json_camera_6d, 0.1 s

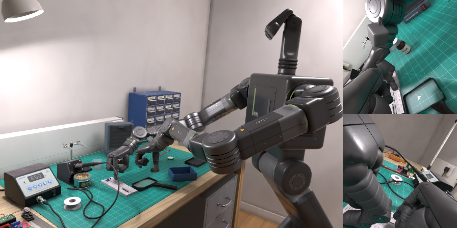R -226 258 1069, -11 96 -26, -62 -27 -74, 0, tips 22 44 80, 17 48 125, 6 44 74, -10 40 66, -22 38 60. L -104 232 1057, -17 99 4, 83 16 -53, 29, tips 16 -17 107, 16 -77 108, 6 -44 74, -10 -40 66, -22 -40 60. Camera 502, 7 -98 -18
{"right": {"position": [-0.226, 0.258, 1.069], "rotation": [0.778, -0.085, -0.622, -0.619, -0.271, -0.737], "gripper": 0.000, "thumb": [0.022, 0.044, 0.080], "index": [0.017, 0.048, 0.125], "middle": [0.006, 0.044, 0.074], "ring": [-0.010, 0.040, 0.066], "little": [-0.022, 0.038, 0.060]}, "left": {"position": [-0.104, 0.232, 1.057], "rotation": [0.529, 0.057, 0.847, 0.832, 0.161, -0.531], "gripper": 0.029, "thumb": [0.016, -0.017, 0.107], "index": [0.016, -0.077, 0.108], "middle": [0.006, -0.044, 0.074], "ring": [-0.010, -0.040, 0.066], "little": [-0.022, -0.040, 0.060]}}

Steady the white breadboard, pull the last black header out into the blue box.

{"right": {"position": [-0.227, 0.274, 1.071], "rotation": [0.780, -0.074, -0.621, -0.615, -0.272, -0.740], "gripper": 0.000, "thumb": [0.022, 0.044, 0.081], "index": [0.017, 0.049, 0.125], "middle": [0.006, 0.043, 0.074], "ring": [-0.010, 0.040, 0.066], "little": [-0.022, 0.038, 0.060]}, "left": {"position": [-0.146, 0.243, 1.027], "rotation": [0.605, 0.110, 0.788, 0.770, 0.169, -0.615], "gripper": 0.029, "thumb": [0.016, -0.016, 0.107], "index": [0.016, -0.078, 0.108], "middle": [0.006, -0.043, 0.074], "ring": [-0.010, -0.040, 0.066], "little": [-0.021, -0.040, 0.060]}}
